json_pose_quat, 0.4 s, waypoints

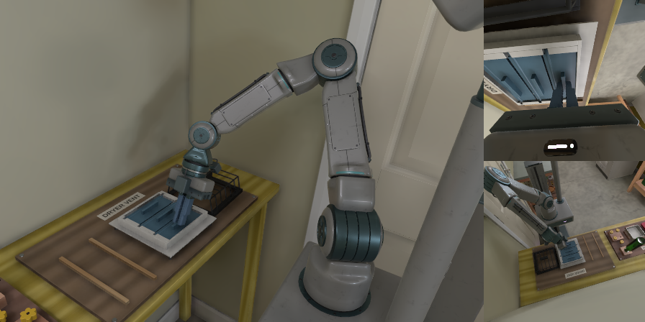R 460 55 51, 2 42 -91, -100 5 0, 6. Camera -7 673 646, 39 -79 -48, -87 -48 8
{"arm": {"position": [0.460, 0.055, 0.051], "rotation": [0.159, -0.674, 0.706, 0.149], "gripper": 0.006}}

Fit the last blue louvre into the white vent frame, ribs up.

{"arm": {"position": [0.460, 0.055, 0.050], "rotation": [0.159, -0.674, 0.706, 0.147], "gripper": 0.000}}
